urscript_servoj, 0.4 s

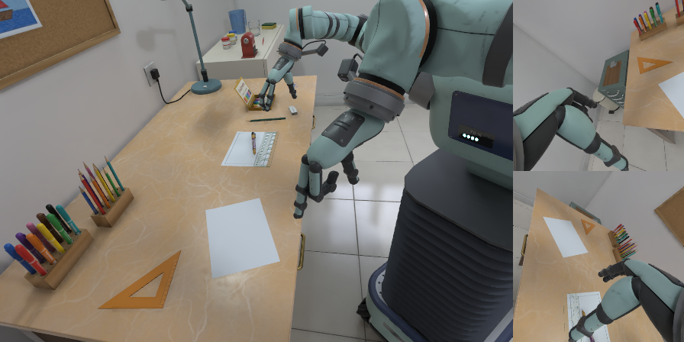R joints -53 68 88 133 121 -82 38, 326 -456 944, -1 0 -100, 100 0 -1, 81, tips 13 -10 103, 18 89 104, 3 90 105. L joints 136 40 -84 91 115 -100 113, 560 -38 1025, 0 0 -100, -100 0 0, 60, tips 13 11 103, 13 -88 104, 5 -37 64. Torso joints 115. Camera 767 166 1294, -37 -70 -61, -83 55 -12
servoj([-0.9191, 1.1885, 1.5299, 2.3258, 2.1130, -1.4329, 0.6702]) # right
rq_move(0) # right
set_thumb([0.013, -0.010, 0.103]) # right
set_index([0.018, 0.089, 0.104]) # right
set_middle([0.003, 0.090, 0.105]) # right
servoj([2.3656, 0.6903, -1.4592, 1.5884, 2.0076, -1.7525, 1.9700]) # left
rq_move(64) # left
set_thumb([0.013, 0.011, 0.103]) # left
set_index([0.013, -0.088, 0.104]) # left
set_middle([0.005, -0.037, 0.064]) # left
set_torso([0.115])

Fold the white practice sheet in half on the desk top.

servoj([-0.8822, 1.2249, 1.4870, 2.3409, 2.0510, -1.4294, 0.7422]) # right
servoj([2.3386, 0.7129, -1.4493, 1.6467, 1.9411, -1.7107, 1.9792]) # left
rq_move(103) # left
set_thumb([0.013, 0.001, 0.104]) # left
set_index([0.013, -0.078, 0.105]) # left
set_middle([0.005, -0.037, 0.063]) # left
